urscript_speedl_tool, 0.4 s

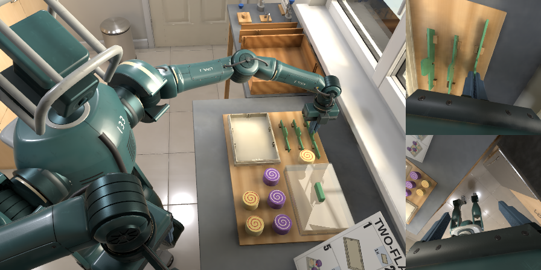R -93 525 159, 0 100 0, -52 0 -86, 110. L 412 901 770, 0 100 -1, 100 0 6, 3. Base. Camera 947, 0 77 64, 100 0 0

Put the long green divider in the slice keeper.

speedl(in_tool([0.000, 0.000, 0.000, 0.00, 0.00, 0.00]), a=5) # right
rq_move(0) # right
speedl(in_tool([-0.003, -0.020, -0.127, 0.00, 0.00, 0.00]), a=5) # left
rq_move(254) # left
set_base([0.000, 0.000, 0.000])
